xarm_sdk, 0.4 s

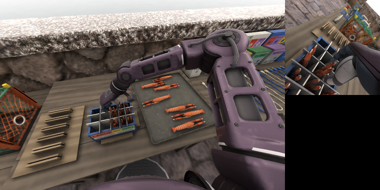R 360 130 145, 0 0 -100, -24 97 0, 22, tips 12 15 105, 13 64 105, 6 37 62, -8 34 55, -18 32 50. Base. Head -1 50. Camera 128 -3 521, 64 -2 -77, -3 -100 0
arm.set_servo_cartesian([360.4, 130.4, 144.9, -179.9, -0.2, -166.0])
arm.set_gripper_position(237)
arm.move_thumb(12.1, 15.0, 104.7)
arm.move_index(12.6, 63.6, 105.3)
arm.move_middle(5.6, 36.5, 61.9)
arm.move_ring(-8.3, 34.3, 55.1)
arm.move_little(-18.2, 32.4, 50.1)
base.move(0.0, 0.0, 0.0)
head.move(-1.5, 50.0)

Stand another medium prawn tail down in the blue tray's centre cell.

arm.set_servo_cartesian([360.4, 130.6, 144.7, -179.9, -0.1, -166.0])
arm.set_gripper_position(149)
arm.move_thumb(13.1, 21.0, 104.7)
arm.move_index(12.6, 58.6, 105.3)
arm.move_middle(5.7, 36.6, 62.0)
arm.move_ring(-8.3, 34.4, 54.6)
arm.move_little(-18.0, 32.5, 50.3)
base.move(-0.2, 0.1, 0.0)
